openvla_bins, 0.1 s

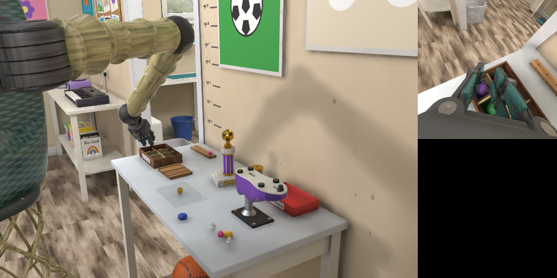R -279 4 1731, 19 47 86, 97 4 -24, 24. Base. Camera 1344, -3 -96 -29

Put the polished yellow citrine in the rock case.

130 126 124 128 128 128 90 128 128 128
